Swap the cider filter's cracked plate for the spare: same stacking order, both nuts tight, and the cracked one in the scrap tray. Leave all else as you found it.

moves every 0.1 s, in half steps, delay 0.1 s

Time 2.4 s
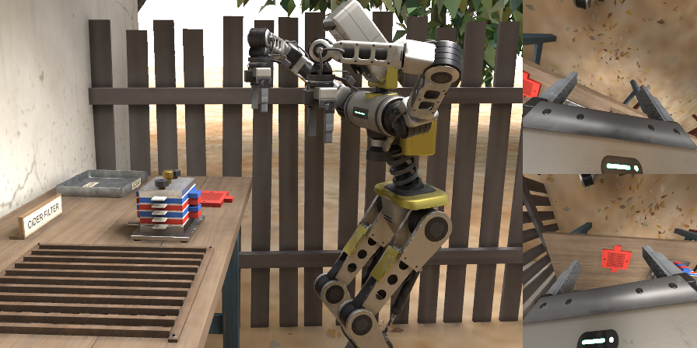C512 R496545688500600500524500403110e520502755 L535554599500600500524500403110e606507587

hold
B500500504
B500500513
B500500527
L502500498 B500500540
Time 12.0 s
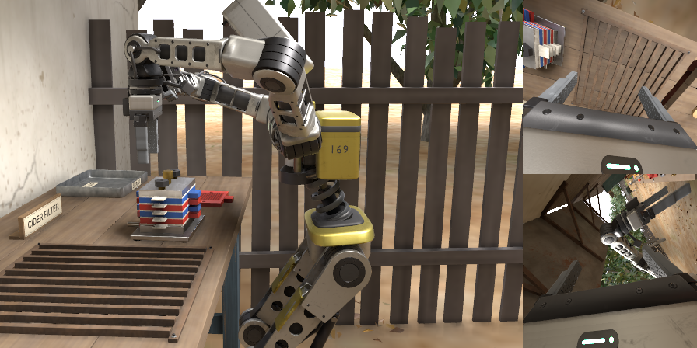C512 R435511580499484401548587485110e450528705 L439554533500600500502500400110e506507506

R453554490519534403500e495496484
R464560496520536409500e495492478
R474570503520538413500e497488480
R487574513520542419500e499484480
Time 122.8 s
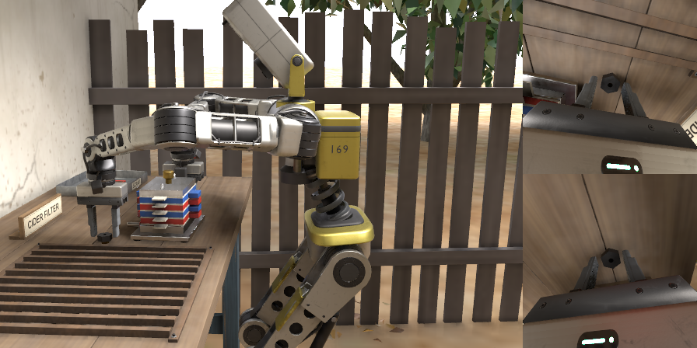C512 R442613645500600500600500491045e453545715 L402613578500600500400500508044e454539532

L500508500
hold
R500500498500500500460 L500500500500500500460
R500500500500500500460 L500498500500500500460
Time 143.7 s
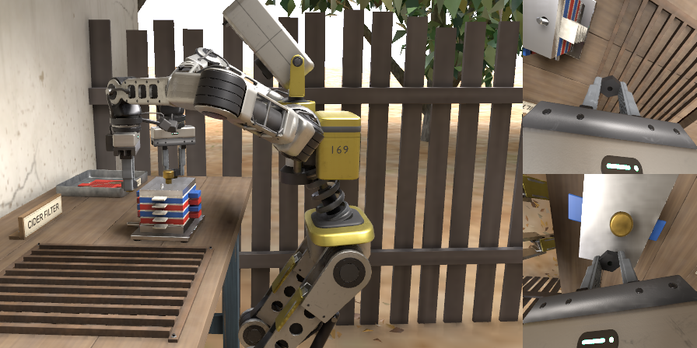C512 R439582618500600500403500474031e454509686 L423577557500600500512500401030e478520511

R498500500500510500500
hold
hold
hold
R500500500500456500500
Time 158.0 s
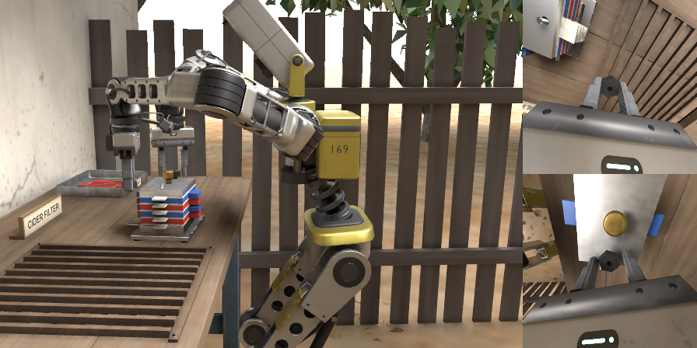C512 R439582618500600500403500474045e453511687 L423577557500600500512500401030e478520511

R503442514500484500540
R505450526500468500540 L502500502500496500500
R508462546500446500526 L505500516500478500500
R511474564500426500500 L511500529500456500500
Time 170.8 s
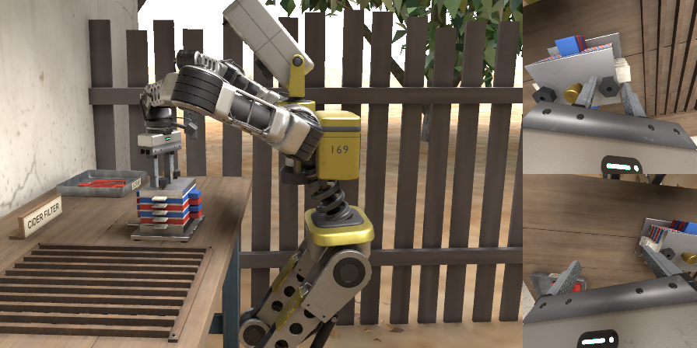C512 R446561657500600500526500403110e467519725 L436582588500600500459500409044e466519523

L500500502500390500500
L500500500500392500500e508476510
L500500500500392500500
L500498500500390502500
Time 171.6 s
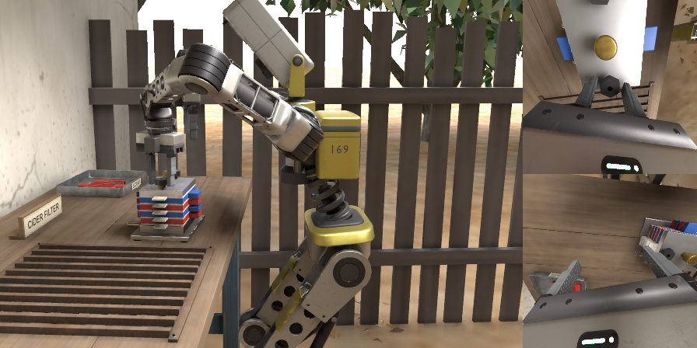C512 R446561657500600500526500403110e467519725 L436582588500600500594500467044e470509527

hold
hold
hold
L500498500500500500460
L500500500500500500460
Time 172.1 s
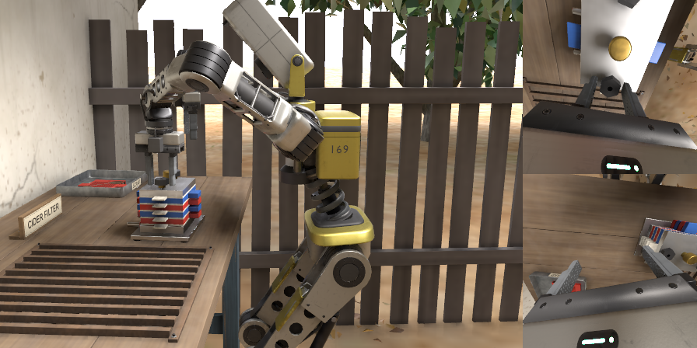C512 R446561657500600500526500403110e467519725 L436582588500600500599500485044e470508528

L500500500500500500461
hold
L500500500500524500500
L500500500500566500500e496510494
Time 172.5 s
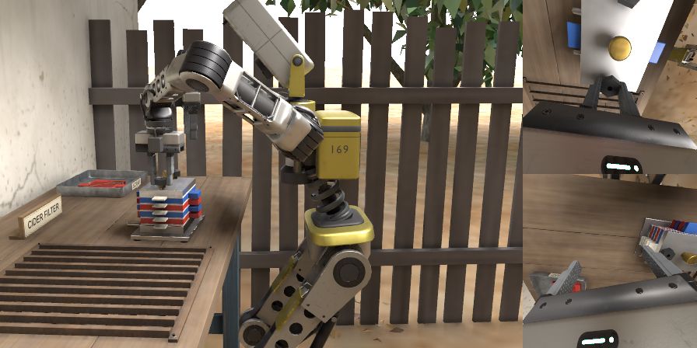C512 R446561657500600500526500403110e467519725 L436582588500600500599500486030e470508528

L500500500500594500500
L500500500500604500500
L500500500500606500500e494520490
L500500500500604500500
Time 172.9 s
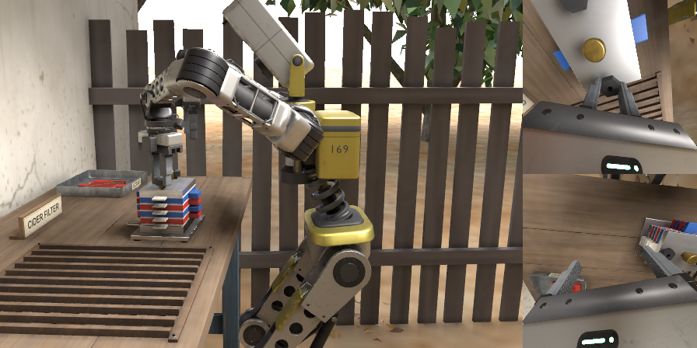C512 R445561657500600500526500403110e467519725 L436582588500600500572500430030e468512526

L500500500500604500500
L500500500500604500500e494518494
L500500500500604500500
L500500500500604500500
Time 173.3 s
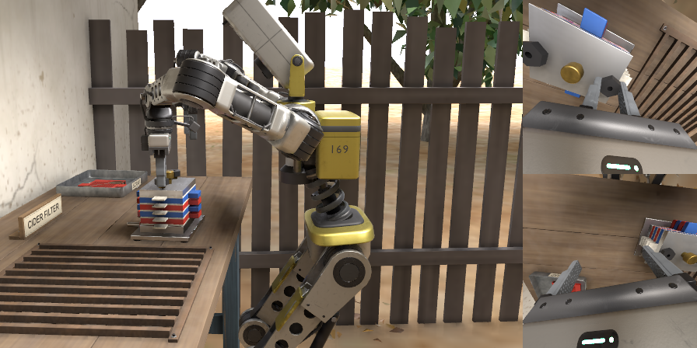C512 R445561657500600500526500403110e467519725 L436582588500600500501500400030e467516524

L500500498500604500500e496516494
L500500498500606500500
L500500498500606500500
L500500498500604500500e496514498
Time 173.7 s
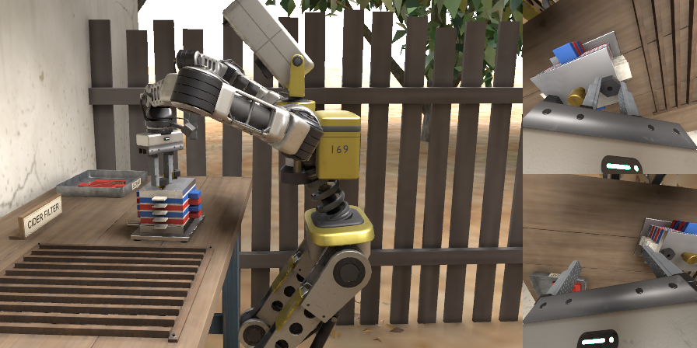C512 R446561657500600500526500403110e467519725 L436582589500600500429500430030e466520523

L500500498500604500500
L500500498500604500500
L500500498500604500500e496512498
L500500498498604500500
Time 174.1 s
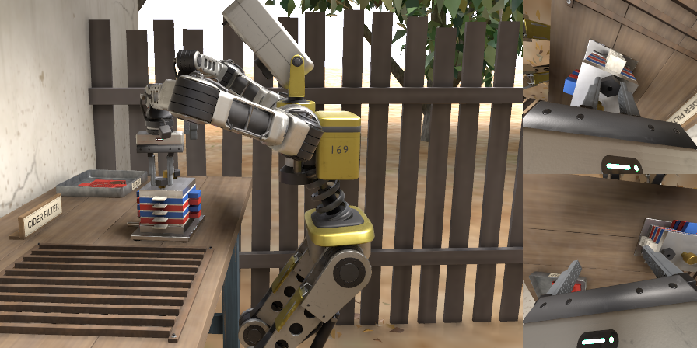C512 R446561657500600500526500403110e467519725 L436582589500600500400500501030e465524522

L500500498498604500500
L500500498500604500500e496512500
L500500498500604500500
L500500498498606500500
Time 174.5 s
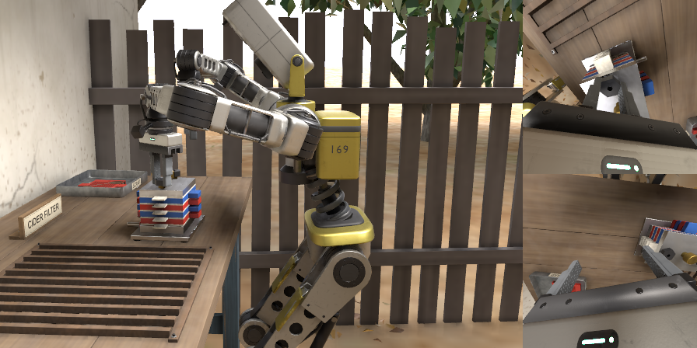C512 R446561657500600500526500403110e467519725 L436582589500600500430500572030e464527522

L500500498498606500500e496510500
L500500498500604500500
L498500498498604500500
L498500498498604500500e496508502
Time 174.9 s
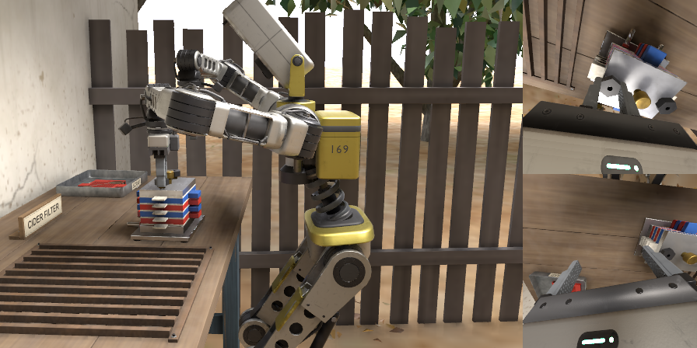C512 R446561657500600500526500403110e467519725 L436582588500600500503500600030e463530521

L498500500500604500500
L500502500500606500500
L500500500500582500514e498506500
L500500500500538500500
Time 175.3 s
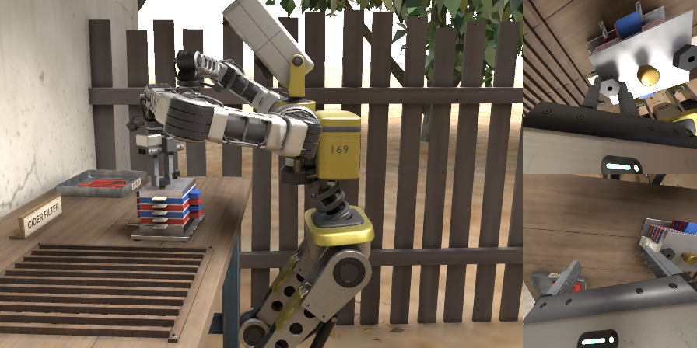C512 R446561657500600500526500403110e467519725 L436582588500600500573500568030e462533521

L500500500500510500500
hold
hold
hold
L500500500500454500500
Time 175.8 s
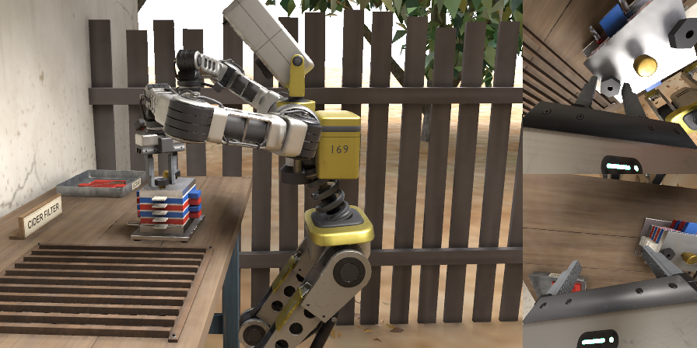C512 R446561657500600500526500403110e467519725 L436582588500600500584500554044e462533521

L500500500500408500500
L500500500500392500500e504484502
L500500500500392500500
L500500500498392500500
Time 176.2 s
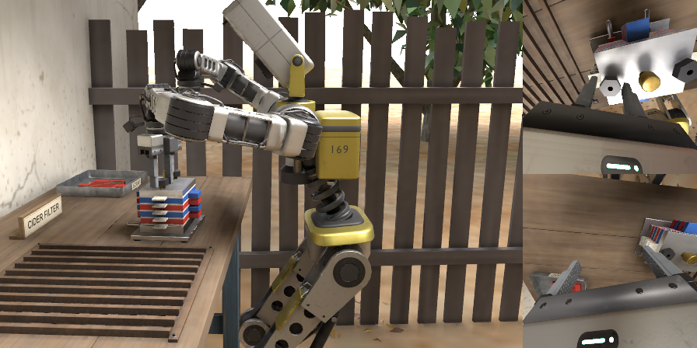C512 R446561657500600500526500403110e467519725 L436582588500600500543500590044e463531521

L500500500498392500500e502486502
L500500502500392500500
L500500500500392502500e504484502
L500500500500392500500
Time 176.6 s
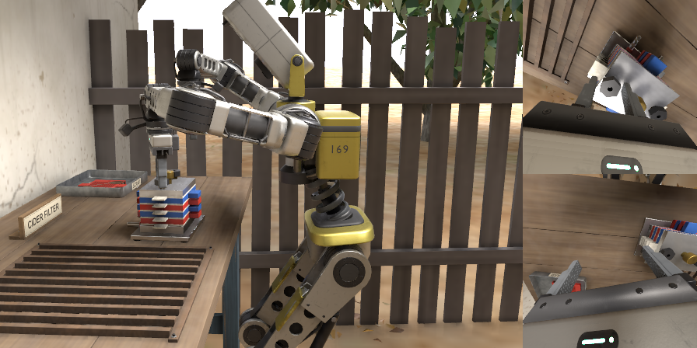C512 R446561657500600500526500403110e467519725 L436582588500600500464500593044e463529522

L500500500500392500500
L500500500500392500500e504484504
L500500500500392500500
L500500500500390500500e506480504
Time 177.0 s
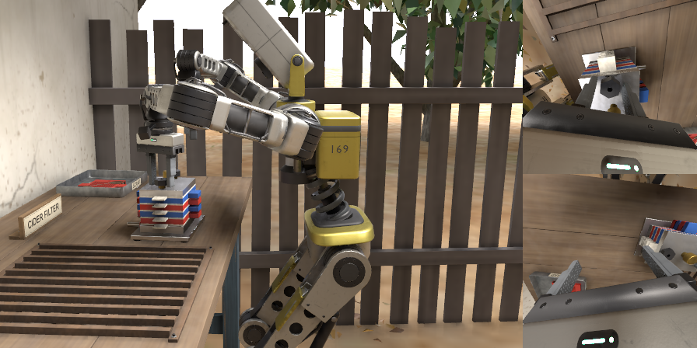C512 R445561657500600500526500403110e467519725 L436582588500600500407500537044e464526522

L500500500500390500500
L500498500500392500500
L500500500500392500500e504484504
L500500500500392500500
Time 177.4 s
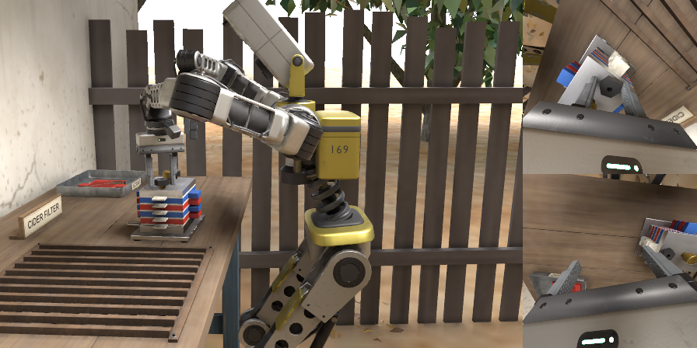C512 R446561657500600500526500403110e467519725 L436582588500600500410500456044e465522523

L500500500500392500500
L500500500500392500500e506480506
L500500500500392500500
L500500500500392500500
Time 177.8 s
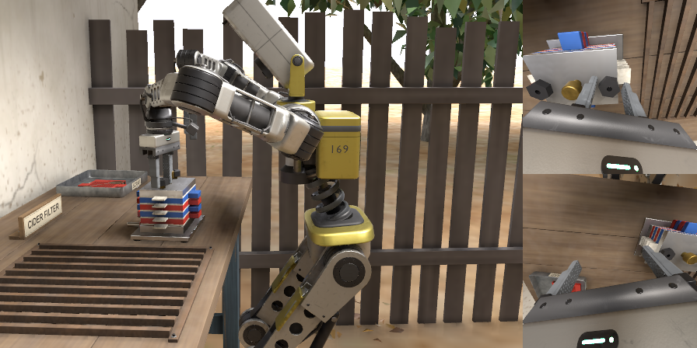C512 R445561657500600500526500403110e467519725 L436582588500600500471500404044e466518524

L500500500500392500500e508478508
L500498500500392500500
L500498500500392500500
L500500500500392500500e509476512
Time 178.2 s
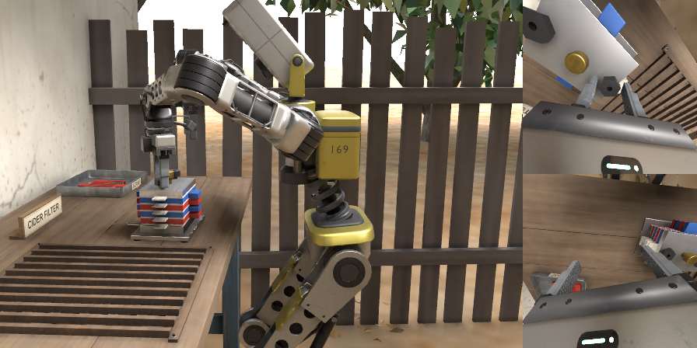C512 R446561657500600500526500403110e467519725 L436582588500600500550500413044e468514525

L500502500500400500500
L500500500500438500500
L500500500500478500500
hold
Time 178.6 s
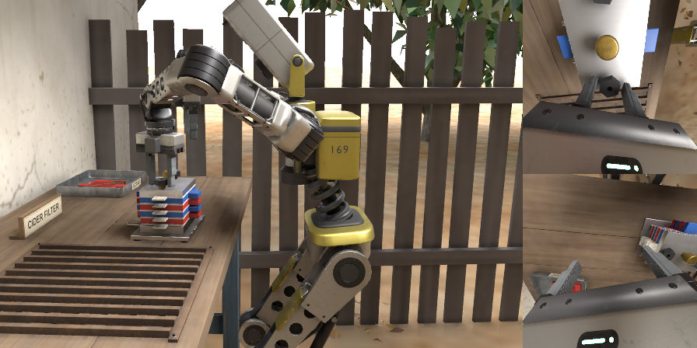C512 R446561657500600500526500403110e467519725 L436582588500600500593500464044e469510527

hold
L500500500500500500460
L500500500500500500460
L500500500500500500460
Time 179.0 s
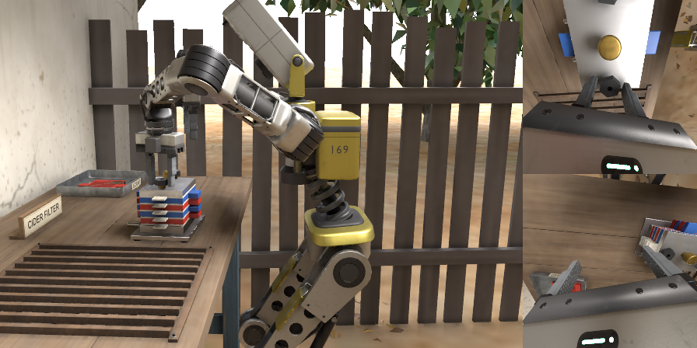C512 R446561657500600500526500403110e467519725 L436582588500600500594500466032e469510527

L500500500500500500490
L500500500500508500490
L500500500500546500490
L500500500500588500500e494516492
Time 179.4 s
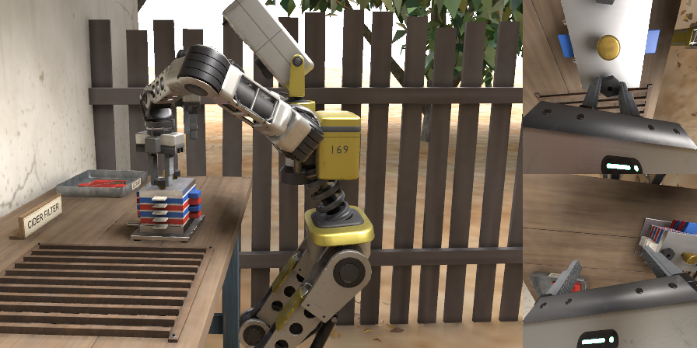C512 R446561657500600500526500403110e467519725 L436582588500600500591500459030e469510527

L500500500500604500500
L500500500500608500500
L500500500500608500500e494518492
L500500500500608500500
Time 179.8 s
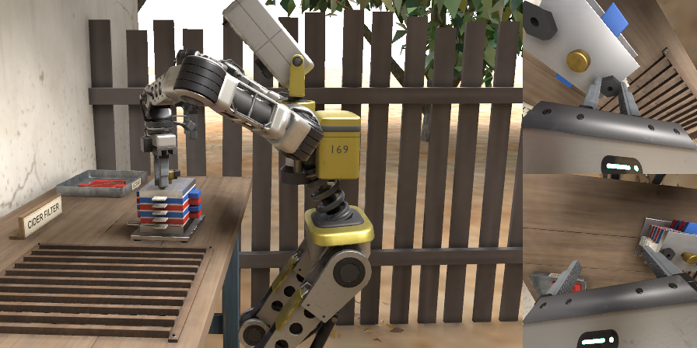C512 R445561657500600500526500403110e467519725 L436582588500600500536500407030e468515525

L500500500500608500500
L500500500500608500500e496518492
L500500500500608500500
L500500498500608500500
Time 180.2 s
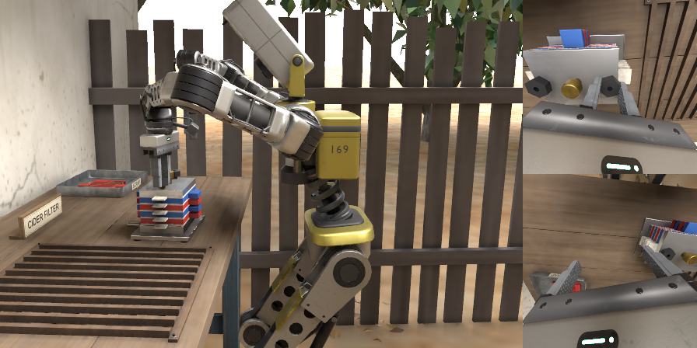C512 R446561657500600500526500403110e467519725 L436582588500600500456500410030e466519524

L500500498500610500500e496514496
L500500498500610500500
L500500498500608500500
L500500498500608500500e496514498
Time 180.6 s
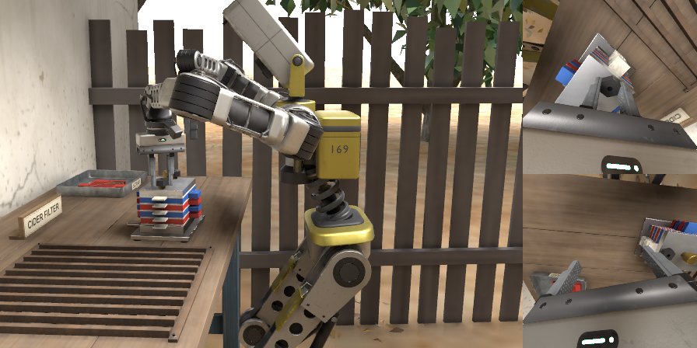C512 R446561657500600500526500403110e467519725 L436582589500600500404500472030e465522523

L500500498500608498500
L500500498500608498500
L500500498500608500500e498510498
L500500498500608500500
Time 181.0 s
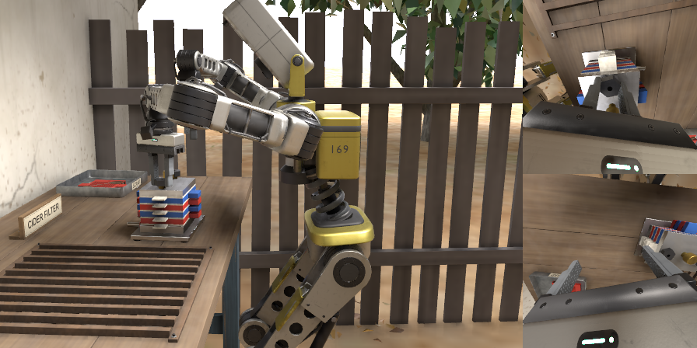C512 R446561657500600500526500403110e467519725 L436582589500600500414500551030e464526522

L500500498500608498500
L500500498500608500500
L500500498498608500500e496510500
L500500498498608500500
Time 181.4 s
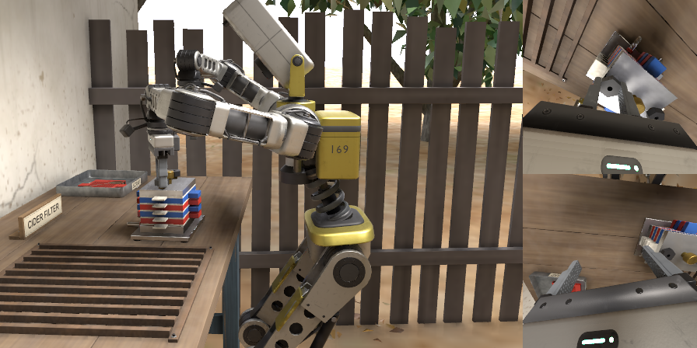C512 R446561657500600500526500403110e467519725 L436582588500600500479500598030e463530521

L498500498498610500500e496508502
L498500498498610500500
L500500500498608500500
L500500500498600500514e496508502
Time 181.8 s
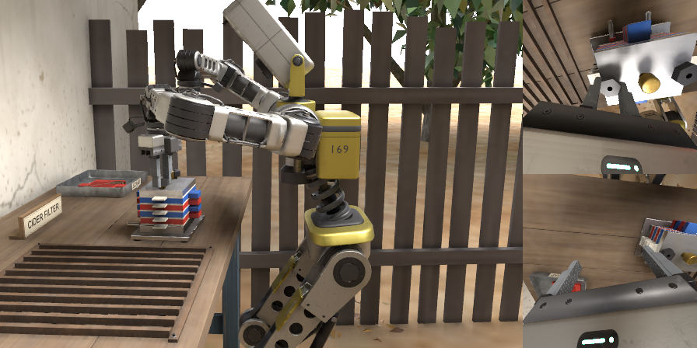C512 R446561657500600500526500403110e467519725 L436582588500600500557500582030e462532521

L500500500498562500500
L500500500498522500500
L500500500500504500500
hold
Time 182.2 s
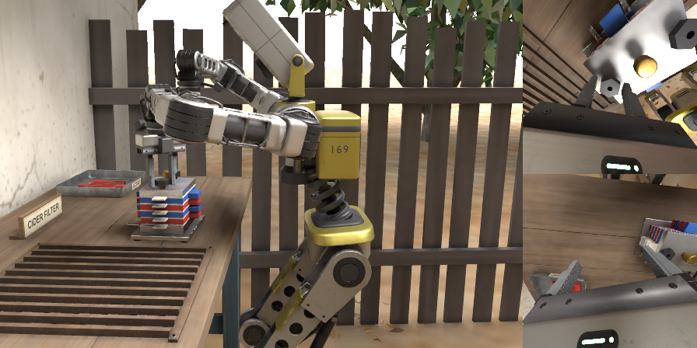C512 R446561657500600500526500403110e467519725 L436582588500600500584500554044e462533522

hold
hold
L500500500500454500500
L500500500500410500500e502488502
L500500500500394500500
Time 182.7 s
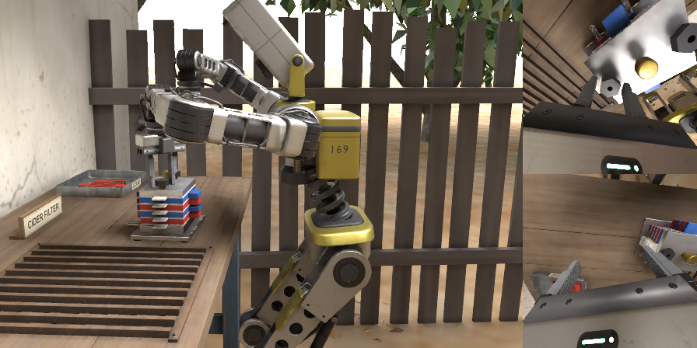C512 R446561657500600500526500403110e467519725 L436582588500600500576500566044e462533521

L500500500500392500500
L500500500500392500500e502486504
L500500500500392500500
L500500500500392500500e504484502
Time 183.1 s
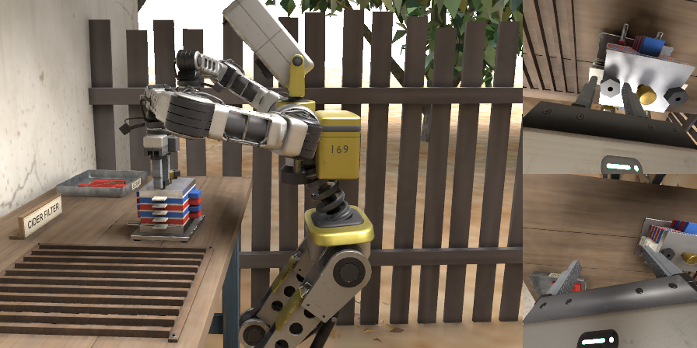C512 R446561657500600500526500403110e467519725 L436582588500600500504500600044e463530522

L500500500500392500500
L500500500500394500500
L500500500500394500500e504484504
L500500500500392500500
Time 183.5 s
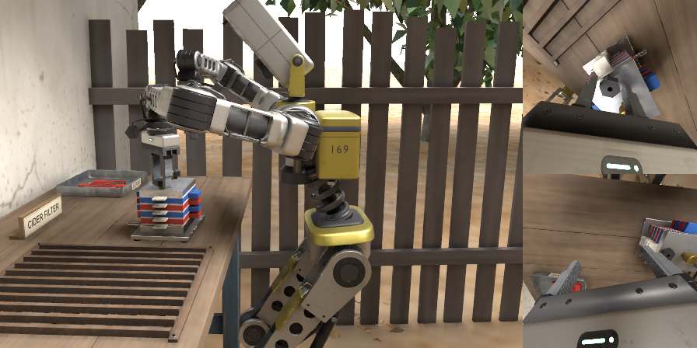C512 R446561657500600500526500403110e467519725 L436582588500600500430500572044e464528522

L500500500500392500500
L500500500500392500500e504484504
L500500500500392500500
L500500500500392500500
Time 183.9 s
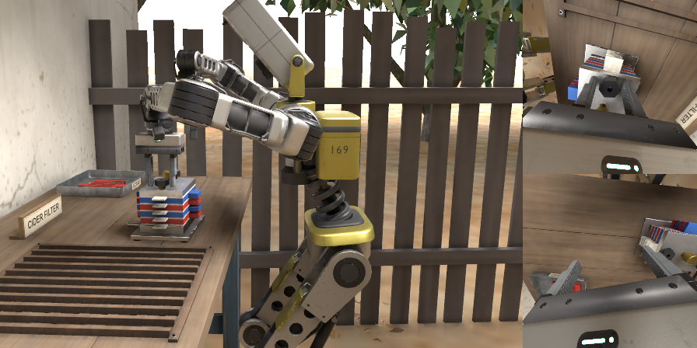C512 R446561657500600500526500403110e467519725 L436582588500600500400500498044e465524522

L500500500500394500500e504480506
L500500500500394500500
L500500500500392500500
L500500500500392500500e506482506
